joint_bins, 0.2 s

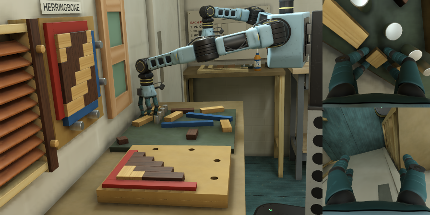R joints 107 45 -94 95 103 -97 -40, 493 -196 248, 0 0 -100, 0 100 0, 112, tips 19 -66 131, 19 66 131, -19 66 131, -19 -66 131. L joints 80 36 -94 47 -89 77 157, 605 344 35, 0 0 -100, -82 57 0, 30, tips 18 23 131, 19 -23 131, -19 -23 131, -19 23 131. Torso joints 746. Base. Camera -181 1766 462, 44 -87 -24, -90 -44 -7

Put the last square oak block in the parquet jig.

128 128 128 128 128 128 128 255 128 128 128 128 128 128 128 128 128 128 128 128 128 127 128 127 128 128 126 44 128 123 128 128 132 128 128 132 128 128 124 128 128 128 128 128
